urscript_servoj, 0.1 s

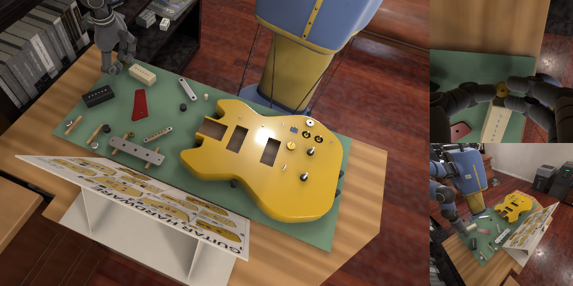R joints 127 43 -134 106 -73 26 -49, 712 -358 37, -14 -3 -99, -96 -23 14, 11, tips 0 -18 159, 15 15 161, -15 15 161. Torso joints 549. Base. Camera 1154 244 716, -47 -24 -85, -56 82 8
servoj([2.2186, 0.7425, -2.3369, 1.8489, -1.2788, 0.4544, -0.8543])
rq_move(237)
set_thumb([0.000, -0.018, 0.159])
set_index([0.015, 0.015, 0.161])
set_middle([-0.015, 0.015, 0.161])
set_torso([0.549])
set_base([0.000, 0.000, 0.0000])

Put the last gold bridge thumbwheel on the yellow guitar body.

servoj([2.2329, 0.7407, -2.3311, 1.8479, -1.2936, 0.4684, -0.8576])
rq_move(255)
set_thumb([0.000, -0.012, 0.156])
set_index([0.015, 0.009, 0.158])
set_middle([-0.015, 0.010, 0.158])
set_base([0.000, 0.000, 0.0001])
